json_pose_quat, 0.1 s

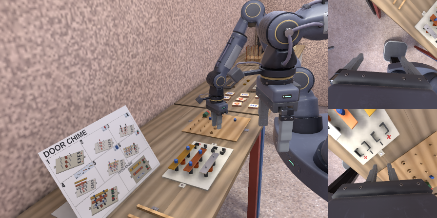R 376 -285 94, 0 0 -100, 43 -91 0, 29. L 349 303 359, 0 0 -100, 0 -100 0, 110. Base. Camera 561 829 651, 5 -92 -38, -100 -1 -9
{"right": {"position": [0.376, -0.285, 0.094], "rotation": [0.002, -0.976, -0.218, -0.002], "gripper": 0.029}, "left": {"position": [0.349, 0.303, 0.359], "rotation": [0.000, 1.000, 0.000, -0.001], "gripper": 0.110}, "base": [0.000, 0.000, 0.000]}

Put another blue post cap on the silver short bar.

{"right": {"position": [0.346, -0.334, 0.093], "rotation": [0.000, -0.976, -0.218, 0.000]}}
